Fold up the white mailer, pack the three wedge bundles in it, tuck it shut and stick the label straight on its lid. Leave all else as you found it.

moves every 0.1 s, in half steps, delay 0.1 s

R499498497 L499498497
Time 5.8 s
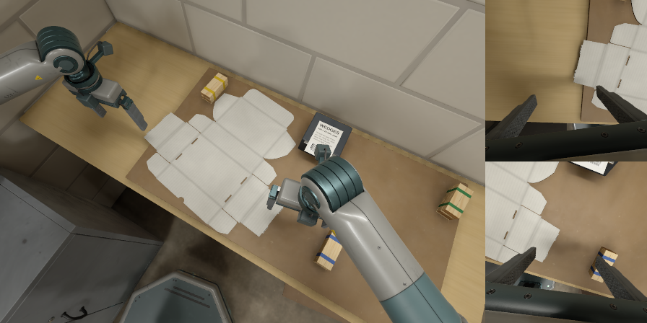C568 R534658276500600500594500466128e570603200 L411661348500600500594500466128e339602302

R498494499 L499494497
R498482499e497486505 L499482497e506486501
R498464499e497468505 L498464499e506470501
R499446497e497452505 L498446499e506454501
R499434497e497444505 L497434496e508446502
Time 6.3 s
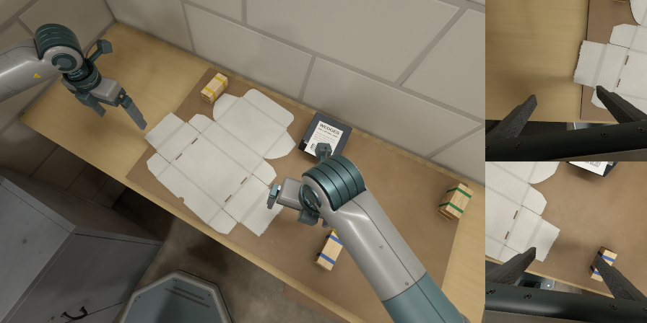C568 R534656277500600500594500466128e570601200 L411659348500600500594500466128e340600302

R499436497e497444505 L497436496e506444501
R499440497e497446505 L499442497e506448501
R498446499e499450506 L498446499e508450502
R498444499e499448506 L498444499e508448502
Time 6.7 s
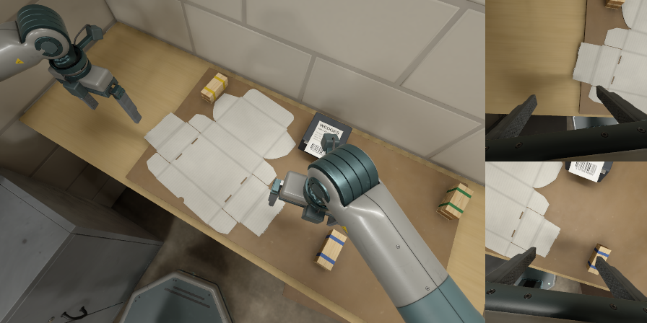C568 R534646276500600500594500466128e569592200 L411649347500600500594500466128e340591302

R498442499e499446506 L498442499e506446501
R497440496e497444505 L499442497e506446501
R497448496e499450506 L499448497e505450503
R499462497e500458504 L499462497e505460503
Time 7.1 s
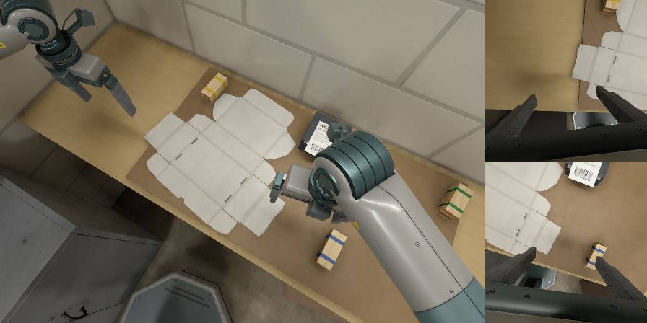C568 R534636277500600500594500466128e569581200 L411639348500600500594500466128e340580302

hold
hold
R498496499
hold
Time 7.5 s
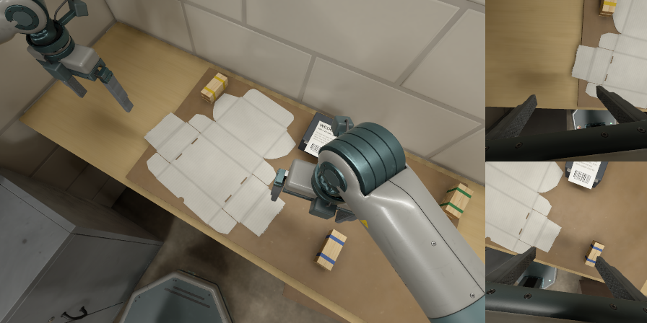C568 R534633276500600500594500466128e570578200 L411636348500600500594500466128e340577302

hold
hold
B506499499
B516496497
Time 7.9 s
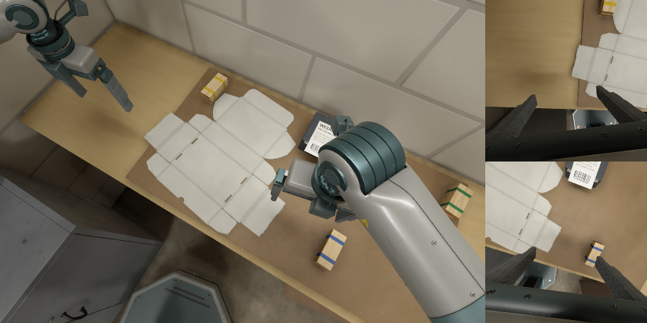C568 R534633277500600500594500466128e570577200 L411635348500600500594500466128e339577302

B528493494
B536491492
B541490491
B542490492
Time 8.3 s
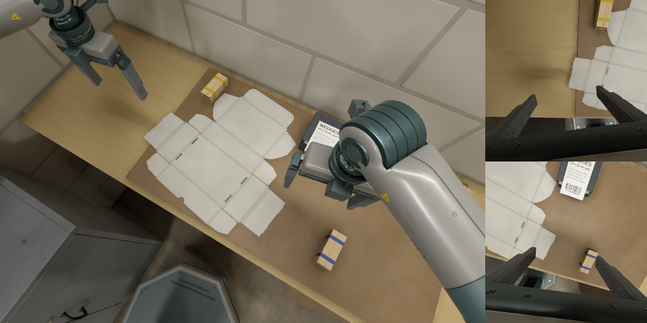C568 R543633285500600500593500464128e576578207 L422636359500600500593500464128e348577312

B539491492
B531493494
B520495496
hold
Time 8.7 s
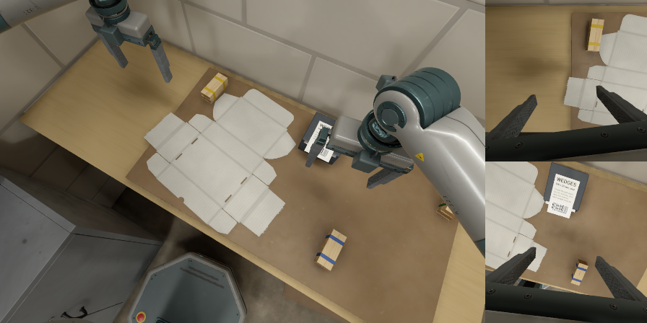C568 R555633297500600500593500462128e588577218 L436636372500600499593500462128e362577329

hold
hold
hold
hold
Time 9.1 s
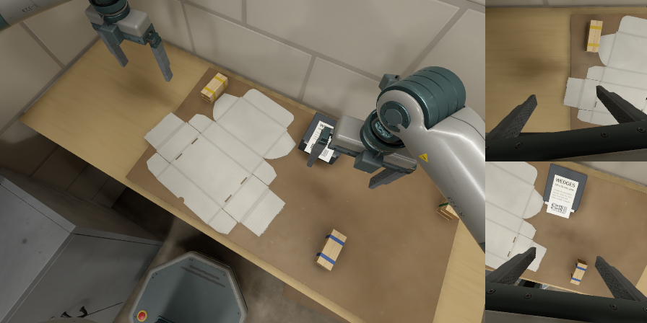C568 R554632295500600500593500462128e588577218 L435635371500600500593500462128e362577329

hold
hold
hold
hold
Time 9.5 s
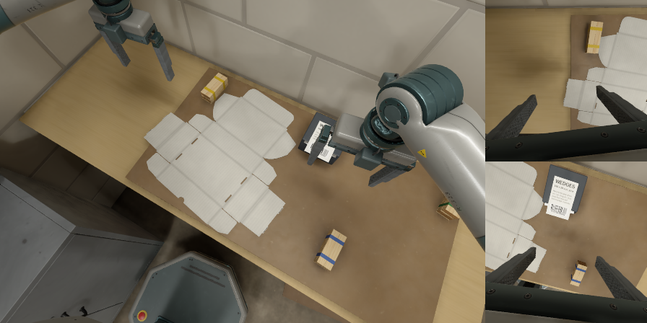C568 R555633296500600500593500462128e588577218 L436636372500600500593500462128e362577329

hold
hold
hold
hold
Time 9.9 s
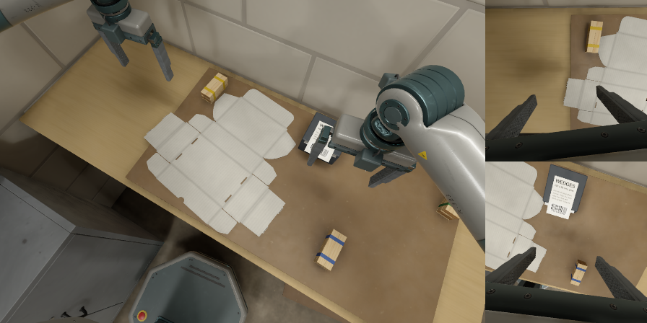C568 R555633296500600500593500462128e588577218 L435635372500600500593500462128e362577329

hold
L518510505504504497493
L540526514509508496479
L574550530516514491500
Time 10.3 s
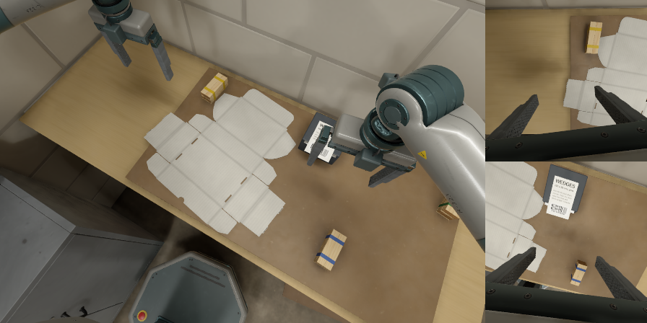C568 R555633296500600500593500462128e588577218 L438637373501600501592500461107e363578329

L600568542522518489486
L617578548525520486500
L622582551526522484488
L619578549526522484500
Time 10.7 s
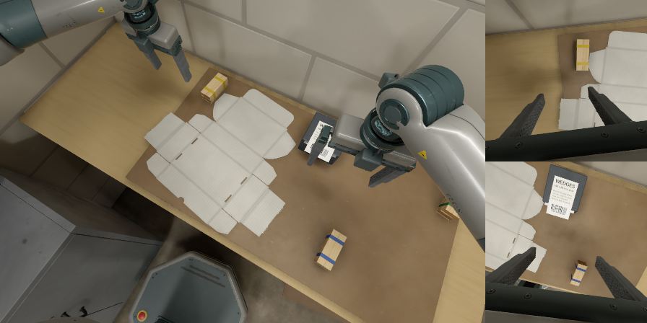C568 R555633296500600500593500462128e588577218 L452647379507599511588499453081e371583331

L612572545526522484495
L593560538523518487500
L571546528517514489500
L543528518
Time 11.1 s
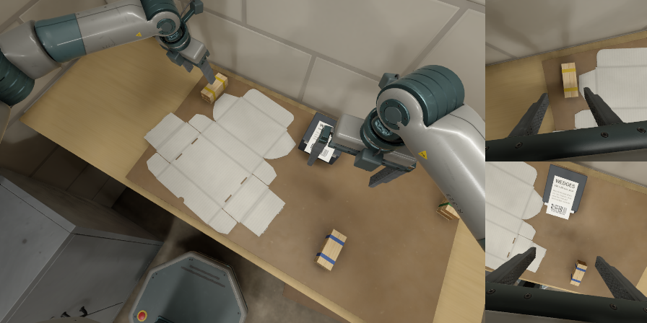C568 R555633296500600500593500462128e588577218 L470659387515596522582500443076e382591332

hold
hold
hold
hold
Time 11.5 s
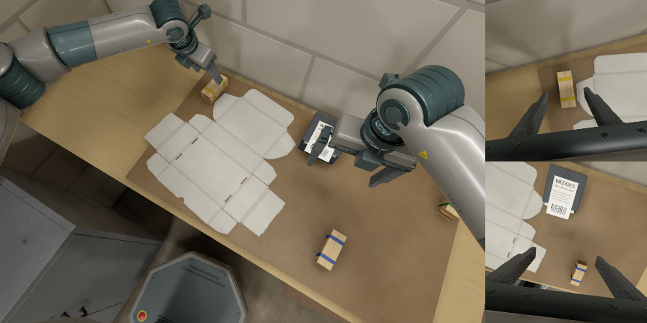C568 R555633296500600500593500462128e588577218 L474661388518595525581500441076e385593332

hold
hold
hold
L496496495
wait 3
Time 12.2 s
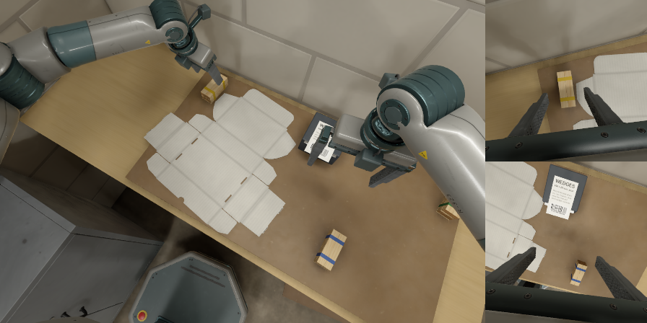C568 R555633296500600500593500462128e588577218 L473661388518595525581500441076e385593332

hold
L499520502
L503546506502500501500
L506580510
L509598514
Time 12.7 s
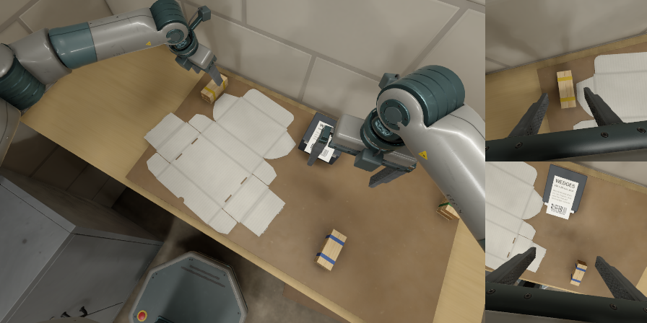C568 R555633296500600500593500462128e588577218 L474664389518595525581500441076e386595332

L507596513
L505578507
L503548504
hold
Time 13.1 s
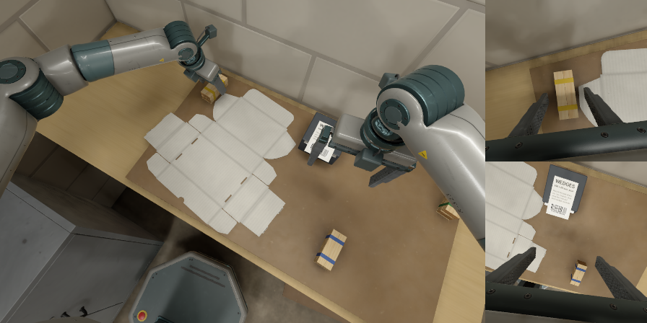C568 R555633296500600500593500462128e588577218 L475679391518595525581500441076e389603331

hold
hold
hold
L496498498500500500460
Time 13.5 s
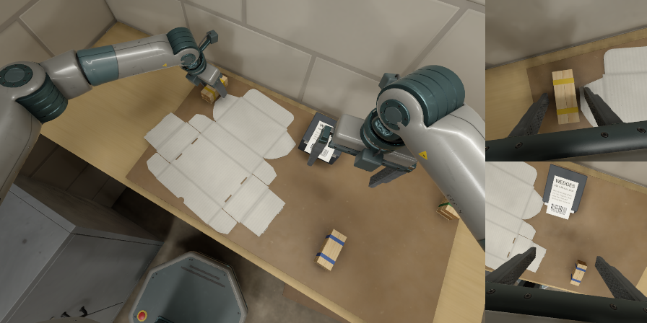C568 R555633296500600500593500462128e588577218 L476682391518595525581501441076e390605331

L496498498500500500460
L496498498500500500460
L497498496500500500486
hold
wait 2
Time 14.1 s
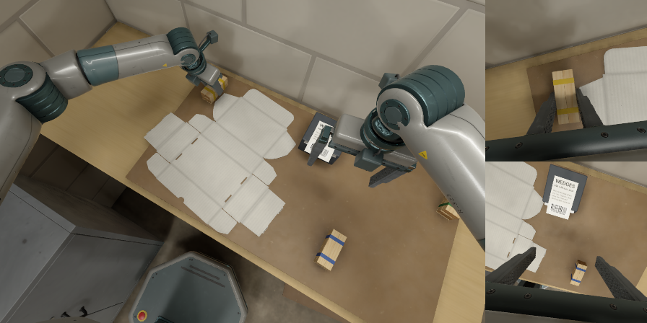C568 R555633296500600500593500462128e588577218 L475682391518595525581501441040e390605331

L498498499
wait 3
L496470498
L492442498
L461418502501496498500
L422414506500490500500
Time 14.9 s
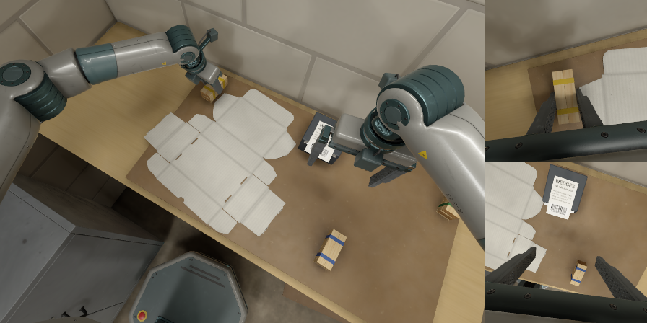C568 R555633296500600500593500462128e588577218 L475677391518595525581501441040e388601332

L375440513500486500500
L346470518498482499500
L327498519498482499500e365494494
L327514519498482499500
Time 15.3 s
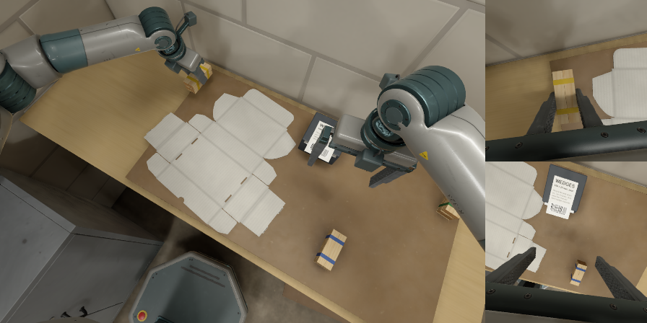C568 R555633296500600500593500462128e588577218 L456669393516595527585501448040e369597332

L354544516500484500500
L391574510500488500500
L436588505500492500500
L470580502
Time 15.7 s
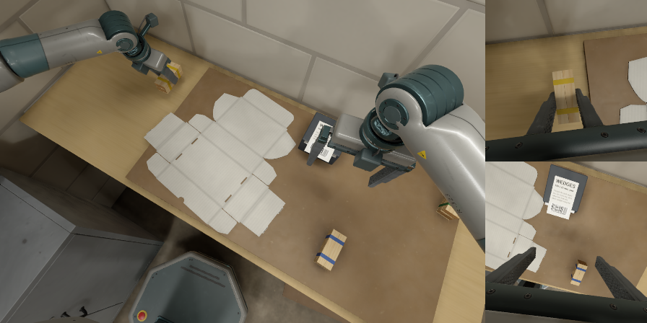C568 R555632296500600500593500462128e588577218 L436674396514595528589500454040e355599330

L489554499
L496528498502500501522
hold
hold
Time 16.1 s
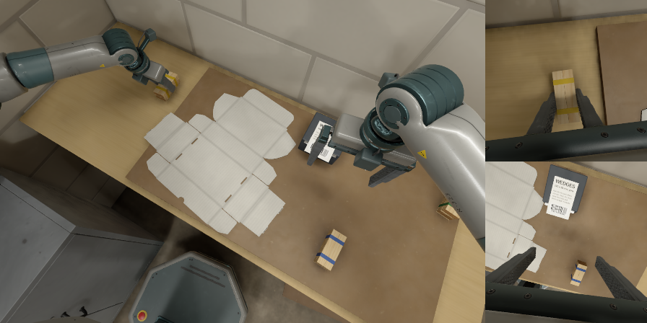C568 R555633296500600500593500462128e588577218 L432685396514595528590500456061e353605329

L499498497500500500500
L499492497
L497460494
L493424487
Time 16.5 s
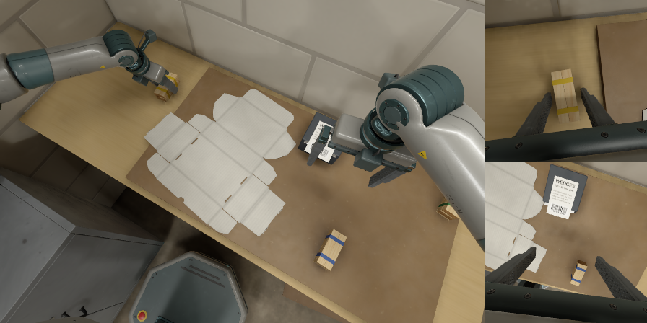C568 R555633296500600500593500462128e588577218 L432685396514595528590500456062e353605329

L491398484
L491394482
L492408485
L495430488
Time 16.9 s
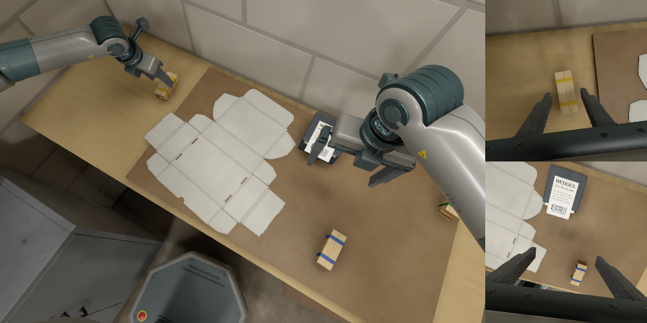C568 R555633296500600500593500462128e588577218 L431670394514595528590500456062e350597328

L496458491
hold
hold
hold
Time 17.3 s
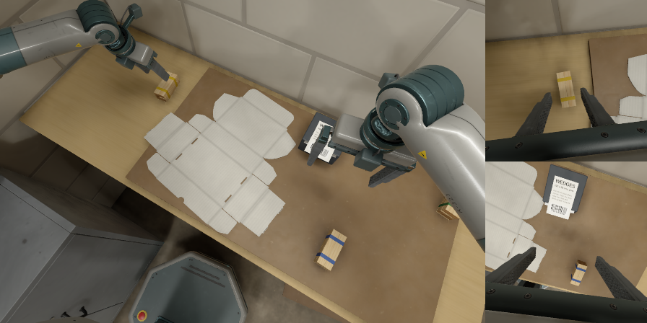C568 R555633296500600500593500462128e588577218 L430664393514595528590500456062e349594328

hold
R479514500500500500486 L511504474496498503492
R457536504500498500460 L527510449491496504475
R425564510500498500474 L548522410483494507500e542498511
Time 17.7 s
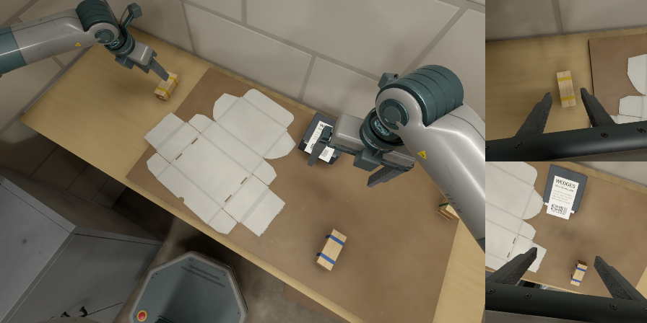C568 R554633296500600500593500462114e588578218 L430663392513595528590500456060e349594328

R402586514500496500473 L563530382477490508484e559498513
R385600516 L574534360474490511500
R378608517500496500473 L576536352473488513488
R375606518502496501500e461546583 L574532356474490511500
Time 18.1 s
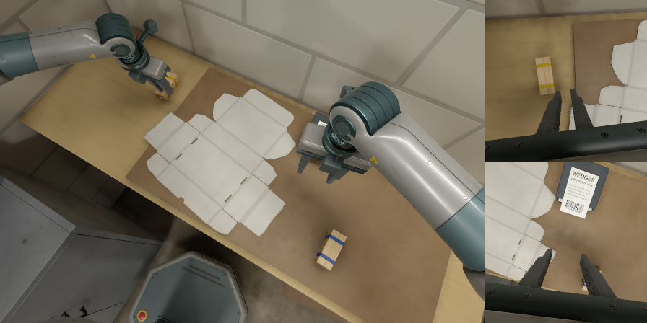C568 R541645298500600500593500464060e585582226 L439668376508598518592500460021e356594330

R373606517502496501477 L568530366474490511493
R379604515502496501500 L554526388477492508500
R387596513502496501490 L544520412483494507500
R406580511 L526510446489496503500
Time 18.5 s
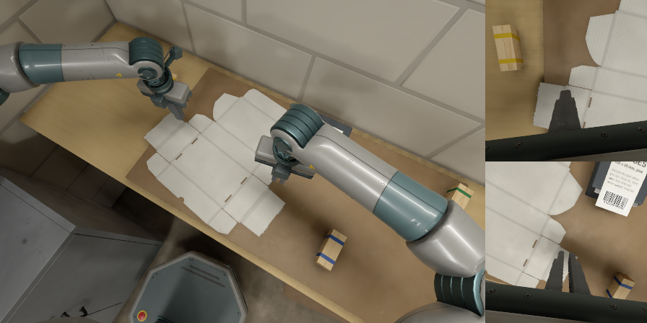C568 R521663301501600500594499465010e579589239 L451673355502600505594500465000e368595332

R428560507 L513504471
R455536503
hold
hold
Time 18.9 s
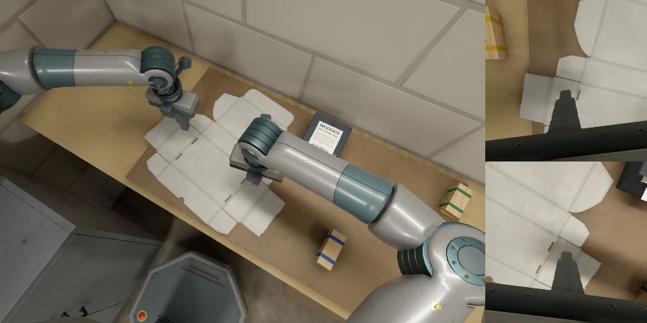C568 R509674303501600500594500467000e572596248 L455675349500600500594500467000e372596332

hold
R498498499500498500500
hold
L498498499
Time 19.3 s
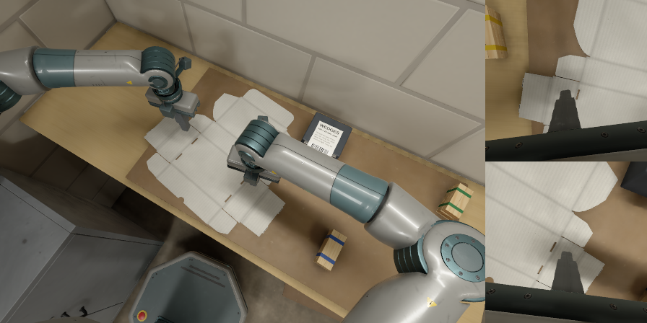C568 R508675303500600500594500467000e572597248 L455675348500600500594500467000e372597332

hold
hold
hold
R499496497
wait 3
R499516497 L499514497
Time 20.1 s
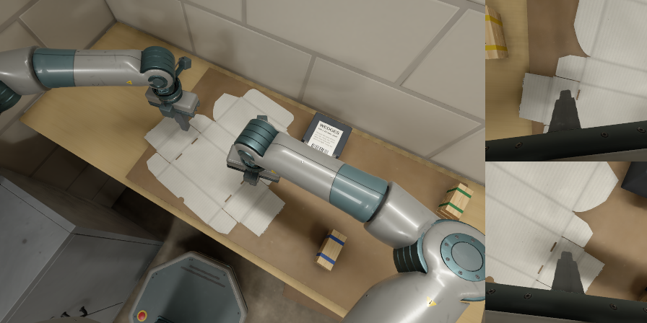C568 R508675303500600500595500467000e572596248 L455675349500600500594500467000e371597332

R499534497 L499532497
R502546496 L499546497
R501548498 L501546498
R501540498 L501538498
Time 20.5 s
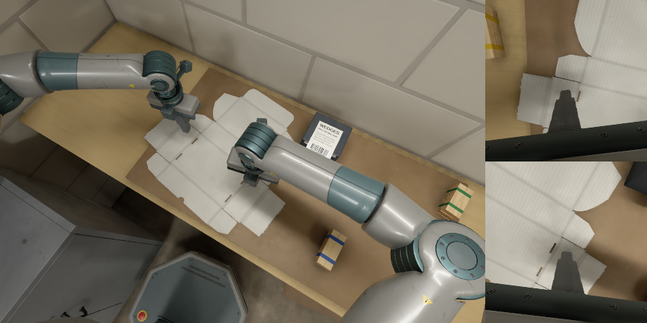C568 R508679303500600500595500467000e572599248 L455679348500600500594500467000e372599332

R499530497 L499528497
R499522497 L499522497
R501518498 L498518495
R516512508 L494512481
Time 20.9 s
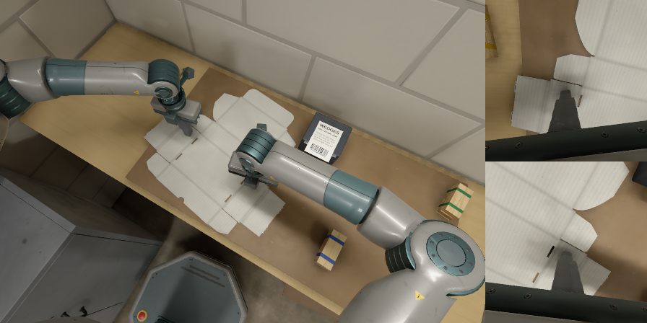C568 R508685303500600500595500467000e572602249 L455684349500600500594500467000e372602332

R535508523e506498494 L491508461
R560508545 L488508428
R576508563500502500500 L487508405
R568508568 L489508401
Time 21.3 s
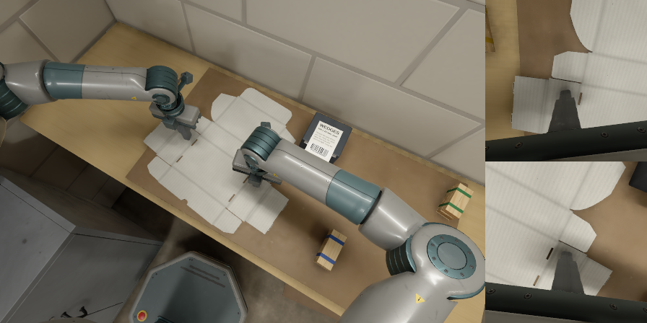C568 R511685306500600500595500468000e572602248 L454685344500600501594500467000e371602332

R550508560 L489508417
R529508540 L490508445
hold
hold
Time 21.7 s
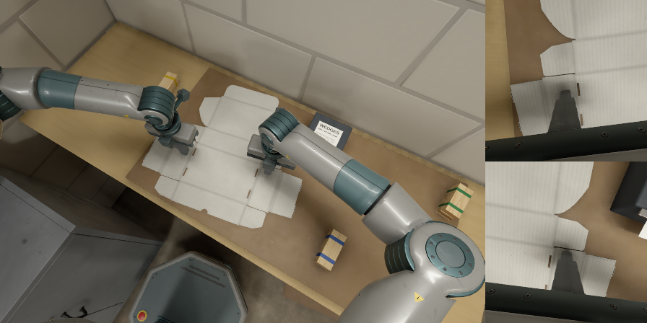C568 R520685315499600499594500467000e571602249 L453685331501600501594500467000e369603332

hold
hold
R504484500 L497488494
R507464495500500500534 L491466495499500502532
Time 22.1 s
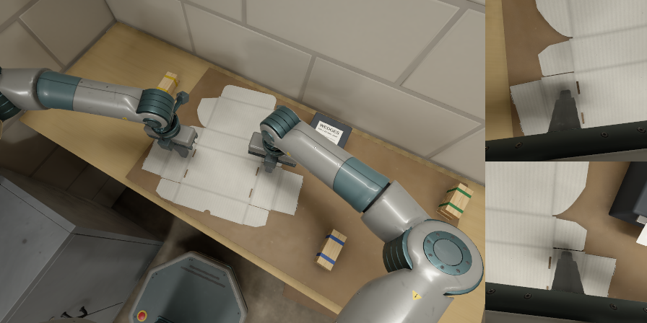C568 R520685316500600500594500467000e571602249 L452685330500600500594500467000e368603332

R522446471503500504500 L467448498499498497500
R536440440503498506540 L439440500497498494540e423466491
R551456412504498509536 L412454499497498489539e394474482
R556476403503496511534 L402474501497498489540e382488476
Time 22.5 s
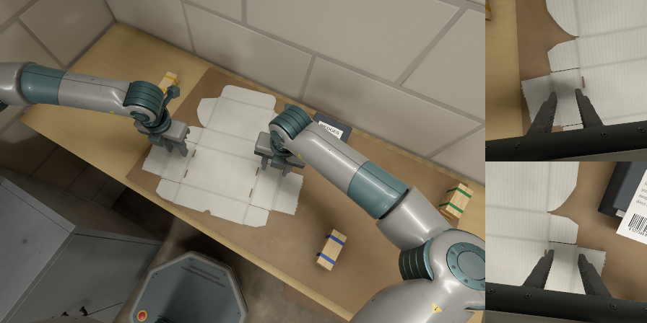C568 R526677310497600501595503468070e578598241 L445677330503600499595497468069e358598330

R552492414503498511500 L411490501497498489518
R540500433503498508500 L430498504
R524500458 L456500502497498496500
hold
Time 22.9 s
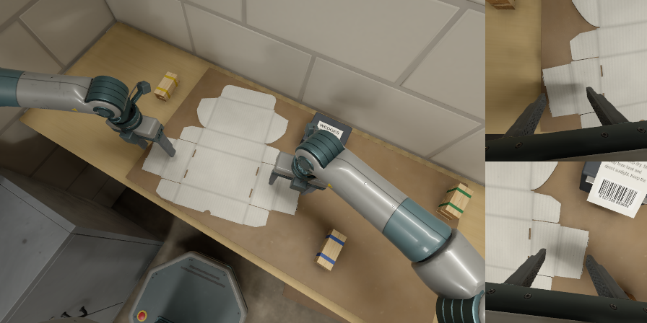C568 R533676298492600503595509469086e586599226 L433676330508600498595492469087e343598326

R505498491
hold
hold
hold
R500524500 L499522497
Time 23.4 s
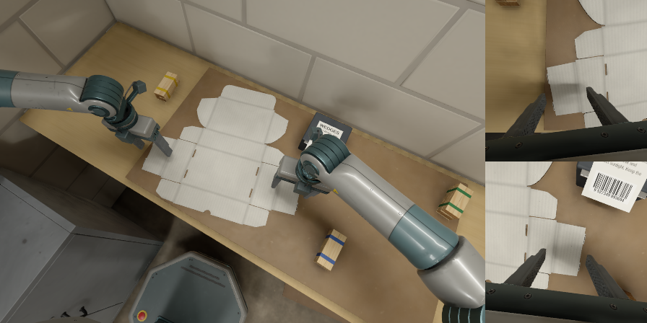C568 R534676297492600503595509469086e587599225 L432676330508600498595492470087e342598326

R500546500500498500500e495518509 L500546496
R500556500 L500554496
R499546502 L502546496
R496538500497500496500 L502538496501500503500
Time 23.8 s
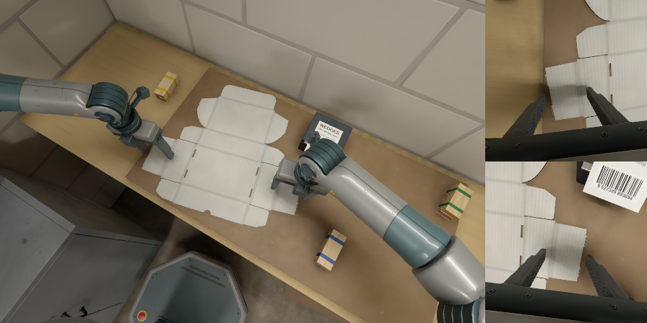C568 R534683298492600503595509470086e586601226 L432683330508600497595492470087e343601326

R494532499497500492500 L504532497503500506500
R494530499497500492500 L505528496503500508500
R491530500 L505530496502500505500
R485528503
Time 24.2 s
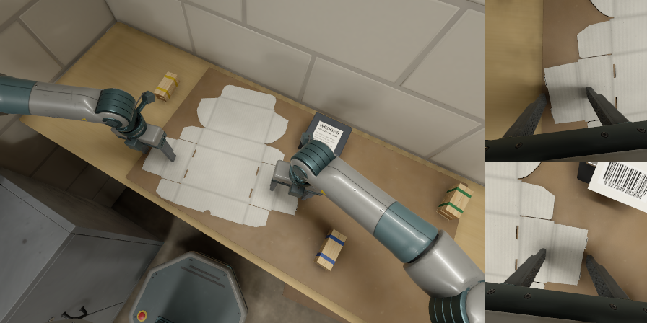C568 R534685298497600501595503470086e585602229 L432685330503600500595497469086e346603327

R479526505499500502495
R478526504
hold
hold
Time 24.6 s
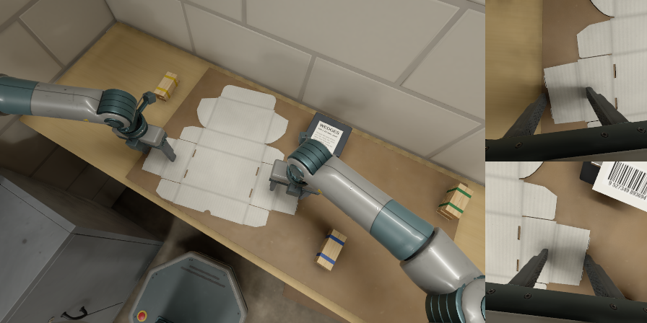C568 R533685298497600501595503470078e584602231 L432685330503600500595497469086e347603327

hold
R488522501496500491500
R488516501492500480496
R488512501489500469500
R487508502486500466493
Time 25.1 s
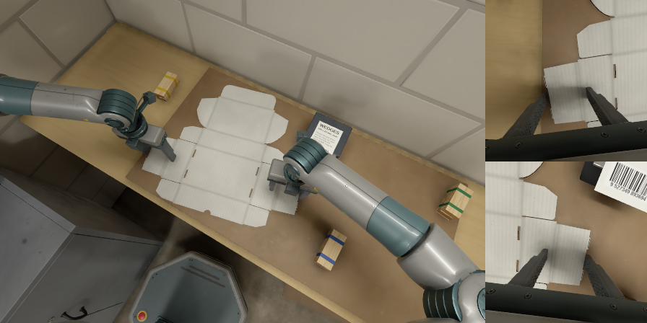C568 R532685298503600500595498470078e583602233 L432685330503600500595497469086e347603327

R488510501489500469500
R488512501491500475490
R488514501492500480500
R491516500491500482488
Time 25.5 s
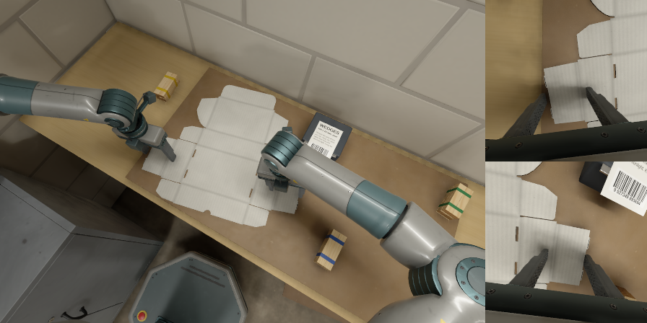C568 R532683298518598495593481470076e577599241 L432685330503600500595497469086e347603327

R491516500493500483500
R491520500493500483487
R488520501493500483500
R486520501491500482489
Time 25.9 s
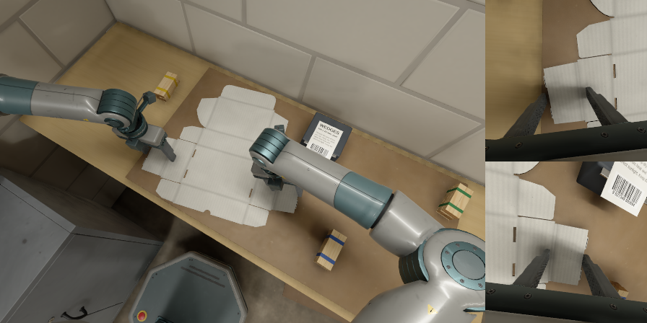C568 R533682298529595491591470471070e572597248 L432685330503600500595497469085e347603327

R484518501491500479500
R483518502489500474488
R480518503488498471500e439504565
R477518506490498472500e431494566 Le503516499
